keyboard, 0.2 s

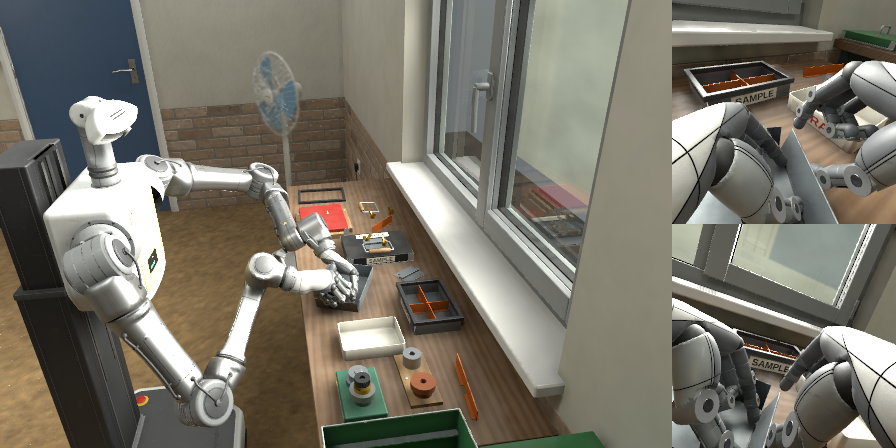R -13 788 1140, 52 83 19, 85 -47 -25, 25, tips 14 22 134, 16 79 136, 7 47 80, -11 43 71. L -23 819 1173, -17 76 -63, -97 0 25, 22, tips 14 -25 134, 15 -80 136, 7 -47 80, -11 -44 71. Base. Camera 837, -2 44 90, 100 4 0

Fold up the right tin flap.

R> d2 r2 w5 x3 thumb 0 1 0 L> r1 w1 z4 thumb -1 2 1
